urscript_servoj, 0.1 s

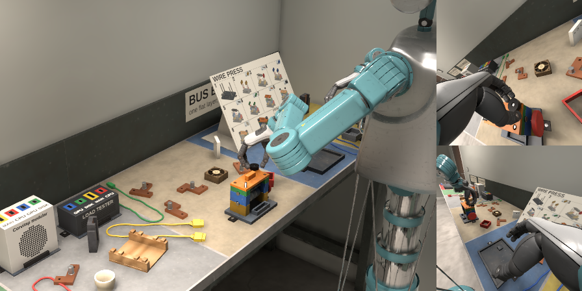R joints 1 32 2 126 72 -83 9, 333 -174 192, -29 50 -82, 87 50 0, 72, tips 15 3 124, 24 90 126, 7 90 125. L joints 37 52 -60 128 18 -102 98, 394 274 132, 0 0 -100, -78 -63 0, 31, tips 15 -24 124, 23 -70 126, 7 -70 125. Torso joints 432. Base. Camera -530 1637 1002, 55 -71 -44, -78 -62 1
servoj([0.0208, 0.5618, 0.0318, 2.2008, 1.2572, -1.4444, 0.1548]) # right
rq_move(63) # right
set_thumb([0.015, 0.003, 0.124]) # right
set_index([0.024, 0.090, 0.126]) # right
set_middle([0.007, 0.090, 0.125]) # right
servoj([0.6390, 0.9084, -1.0438, 2.2286, 0.3079, -1.7842, 1.7160]) # left
rq_move(172) # left
set_thumb([0.015, -0.024, 0.124]) # left
set_index([0.023, -0.070, 0.126]) # left
set_middle([0.007, -0.070, 0.125]) # left
set_torso([0.432])
set_base([0.000, 0.000, 0.0000])

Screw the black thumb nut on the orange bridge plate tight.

rq_move(62) # right
set_index([0.024, 0.091, 0.126]) # right
servoj([0.6306, 0.9635, -1.0576, 2.2465, 0.3081, -1.6658, 1.6297]) # left
rq_move(199) # left
set_thumb([0.015, -0.029, 0.124]) # left
set_index([0.023, -0.065, 0.126]) # left
set_middle([0.007, -0.065, 0.125]) # left
set_base([0.000, 0.000, 0.0001])
